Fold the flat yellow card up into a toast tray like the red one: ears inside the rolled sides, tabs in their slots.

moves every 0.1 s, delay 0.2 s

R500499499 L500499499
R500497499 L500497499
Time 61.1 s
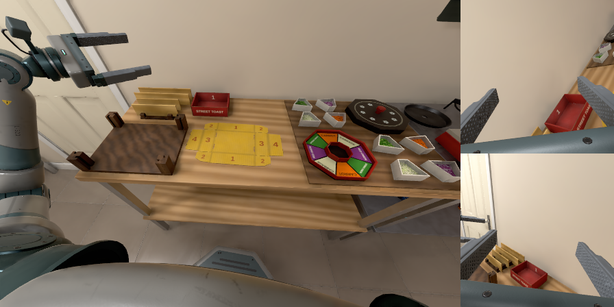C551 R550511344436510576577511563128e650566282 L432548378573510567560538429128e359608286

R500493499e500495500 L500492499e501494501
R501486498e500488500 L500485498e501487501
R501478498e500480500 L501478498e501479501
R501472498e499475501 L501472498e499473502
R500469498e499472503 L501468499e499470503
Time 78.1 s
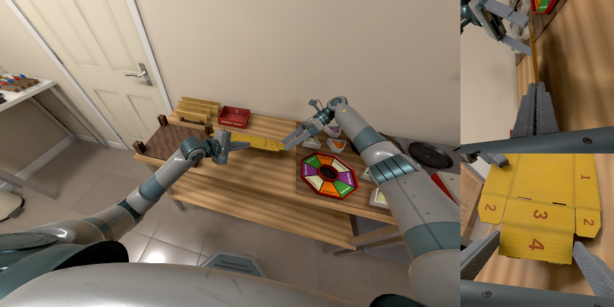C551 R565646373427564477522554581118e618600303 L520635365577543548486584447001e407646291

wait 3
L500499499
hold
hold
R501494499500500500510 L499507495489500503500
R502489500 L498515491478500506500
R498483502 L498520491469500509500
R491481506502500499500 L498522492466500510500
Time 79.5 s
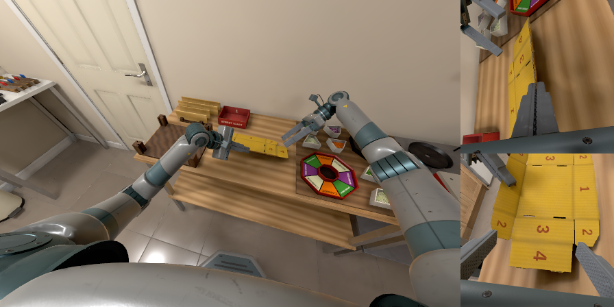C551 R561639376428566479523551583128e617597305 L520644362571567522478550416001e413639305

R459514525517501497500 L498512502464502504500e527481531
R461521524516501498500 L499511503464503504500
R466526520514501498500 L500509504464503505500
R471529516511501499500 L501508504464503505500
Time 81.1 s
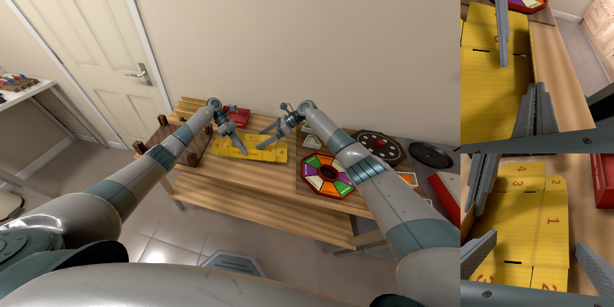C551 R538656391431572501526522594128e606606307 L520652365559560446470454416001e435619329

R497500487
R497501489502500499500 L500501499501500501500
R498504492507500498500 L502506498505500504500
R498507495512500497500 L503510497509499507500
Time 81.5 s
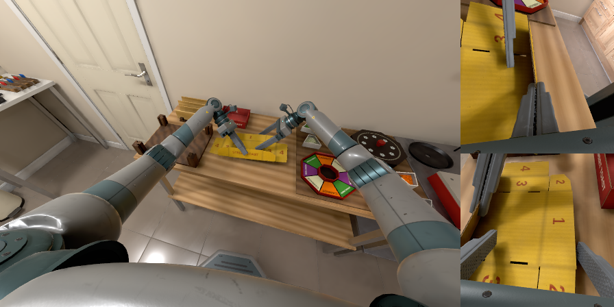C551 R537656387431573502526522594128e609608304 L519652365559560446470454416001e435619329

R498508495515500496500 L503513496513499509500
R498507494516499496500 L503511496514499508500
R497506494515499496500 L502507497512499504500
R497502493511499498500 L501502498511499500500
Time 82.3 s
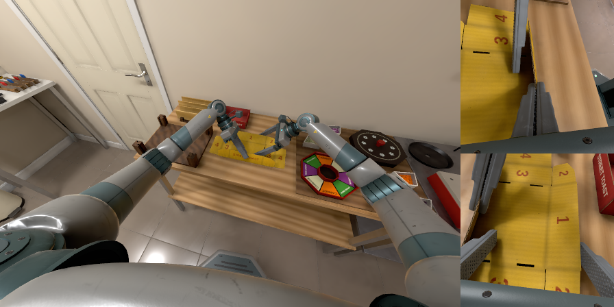C551 R537658385436574521527496596128e618613295 L520656363553576462475472408001e429622326

R495479488489499503476e494493510 L499499496520499494500
R496483489489499503473 L499500496518500495500
R497490491490500503500 L499500497
R497498492490500503489
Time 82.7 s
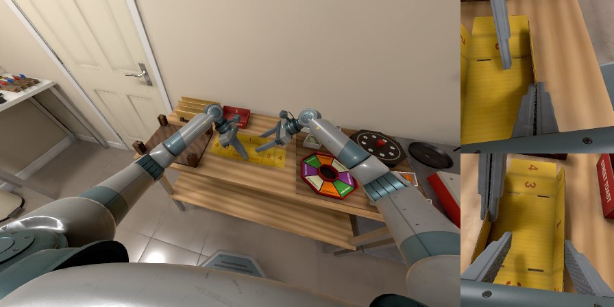C551 R535652382434574513527506596067e617611297 L520656363558579479474493404001e420626321

R498503494491500503500
R498505495492499502500
hold
R502499502498500500510
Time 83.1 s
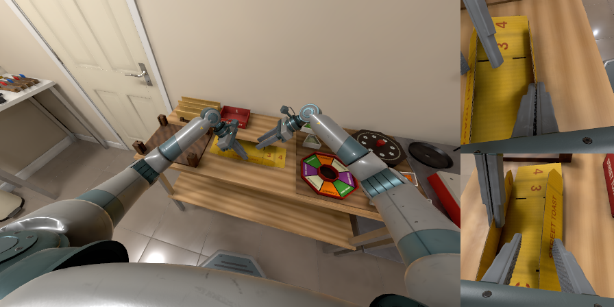C551 R535651380432573505526518595050e615610299 L520656362559579484474500403001e419627320

R509493514
R522493520501500500520
R538499519502500499500
R550510508504500500505
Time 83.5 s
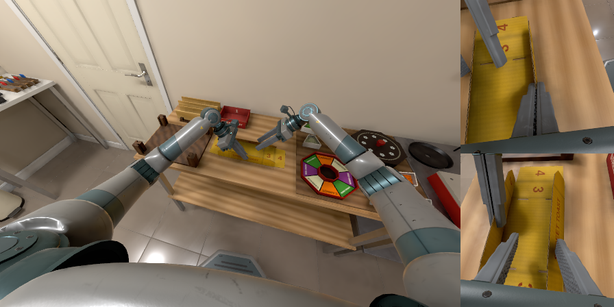C551 R535651381432573503526520594060e614609300 L520656362559579484474500403001e419627320

R556520496505501503500
R547522482504501504500
R527513470502501504500
R504500466499501502485
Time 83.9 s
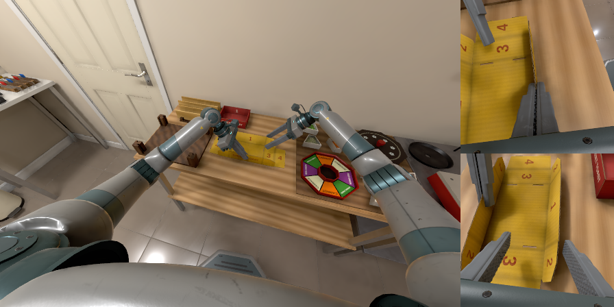C551 R552654384430572506526517595085e620609295 L520656362559579484474500403001e419627319

R487490471495501502500
R476486481493503502485
R467487491492507503500
R462491500491511503485
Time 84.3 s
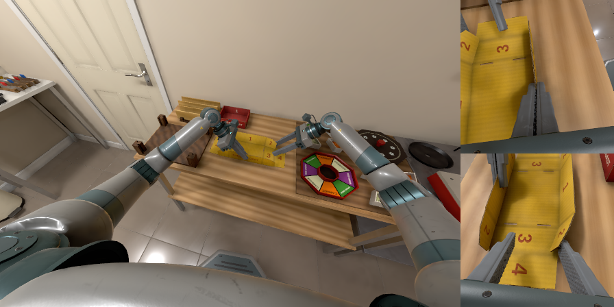C551 R554655375428569506527519594057e626612289 L520656363559579484474500403001e419627320

R461496509491513504500
R464500517492514504500
R471505523493514503500
R480507524495512503500
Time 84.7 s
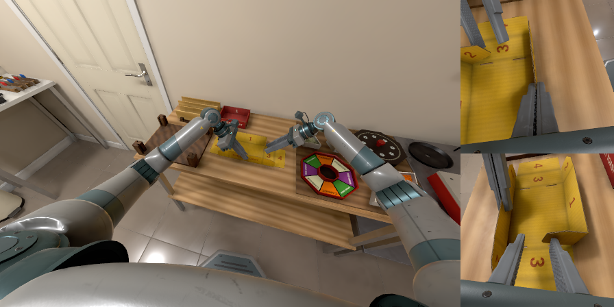C551 R544652374427568507535529589040e623613290 L520656363559579484474500403001e419627320

R489507521497507502500
R495506515498504501500
hold
hold
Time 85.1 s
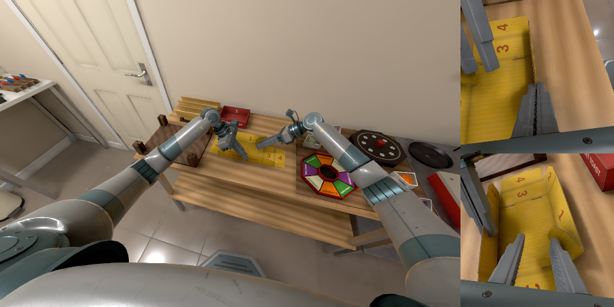C551 R536655383426566513546537581040e616615295 L520656362559579484474500403001e419627320

R500499500
hold
hold
hold
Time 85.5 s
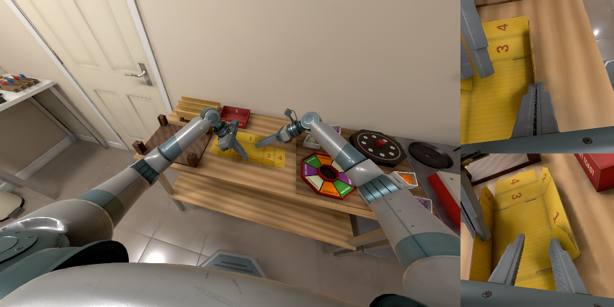C551 R536656384426566513547537580040e615615295 L520656362559579484474500403001e419627320

hold
hold
R505494486505496498500
R512491475510491495480
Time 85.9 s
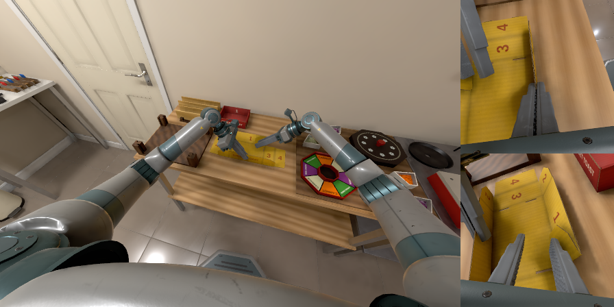C551 R536656384426566513547537580040e615615295 L520656362559579484474500403001e419627320

R529491473514486494500
R543495478514483494477
R550502476513484495500
R548507466513487495500
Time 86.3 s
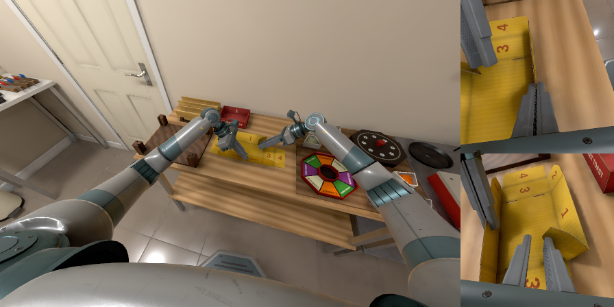C551 R541653378428568513540525588006e624613290 L520656363559579484474500403001e419627320

R537509453513491495500
R524507444513495496500
R503506441510497497500e529508446
R486506444507499498500
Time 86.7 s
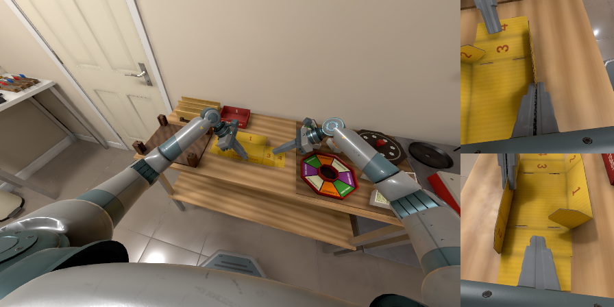C551 R557656366430570514528509596000e636613274 L520656362559579484474500403001e419627319

R474505462
R473504485
R478503516500499500500
R485502539500498500500
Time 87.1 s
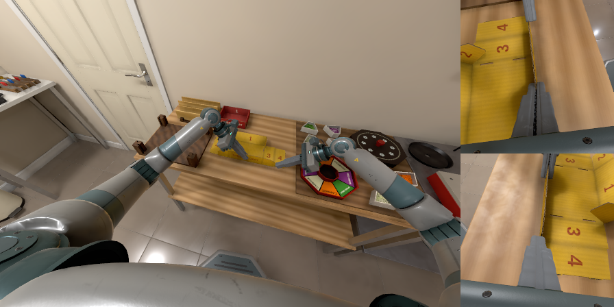C551 R553658350432571519527500596000e641616264 L520656363559579484474500403001e419627320

R484500548500494500500
R479499546500490500500
R472498535500487500500
R468498524500486500500
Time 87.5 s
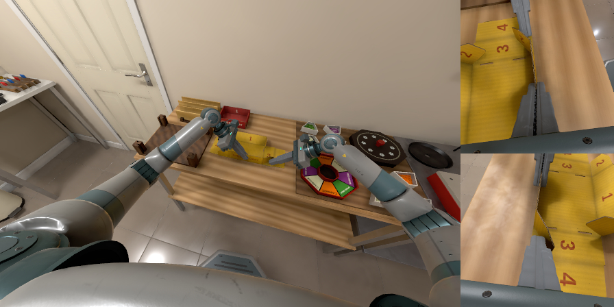C551 R547659361431571516523500597000e631617277 L520656363559579484474500403001e419627320

R467498508501486500500
R469498494501488499500
R477499486501491499500
R484499484
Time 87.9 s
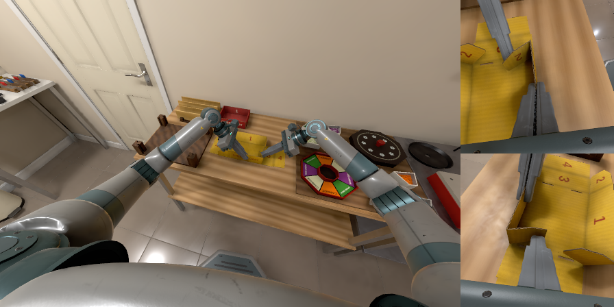C551 R537659369429570504506500600000e621617289 L520656362559579484474500403001e419627319

R491499488
R497499494
R508499507500502500500
R521499516500505500500
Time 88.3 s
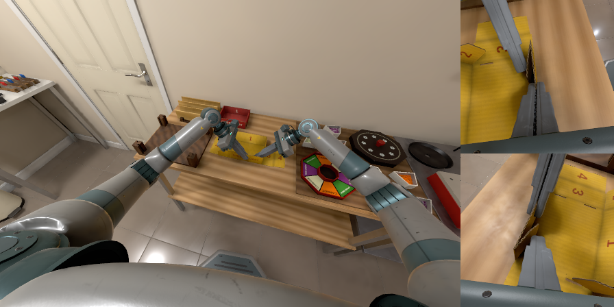C551 R532659364430571501500500600000e620617289 L520656363559579484474500403001e419627319

R539499509500510500500
R553499496500514500540
R563496494500516500500
R567491503500516501540 L500499499500500499500
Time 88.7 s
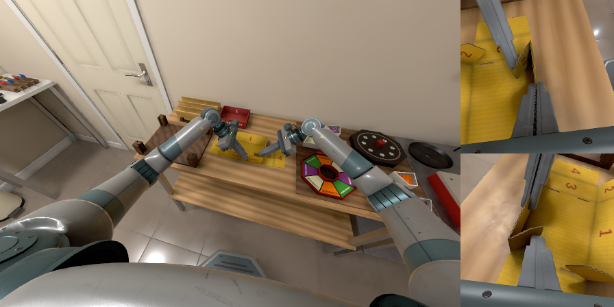C551 R540659368430571505507500600000e626616285 L520656362559579484474500403001e419627319

R567491513500512501540 L499494499499500496500
R565494518500508500540 L497488500498500493500
R556498520500504500540 L496483501498500491500
R543501520500501500535 L496482500498500491500
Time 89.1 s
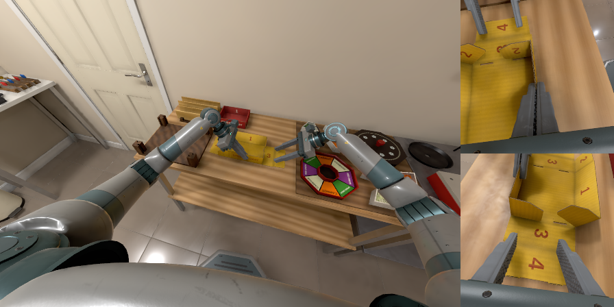C551 R562657369431570517524500597089e635612276 L520656362561578484474500403001e418628319

R521503516 L497487500498500493500
R500503510500500499500 L497493499499500496500
R483500507 L499500499500500500500
R474495507 L500504499501500503500
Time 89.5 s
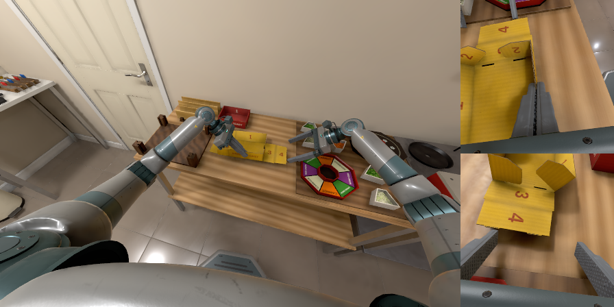C551 R576657376431570518526501597125e635610279 L519651363568571482474500403001e416628318

R470487507498498500500 L502510498502500506500
R467481508496496501500 L503513498502500508500e512499504
R464482509493494502500 L503514498502500508500
R462487510491493502500 L501510499502500506500
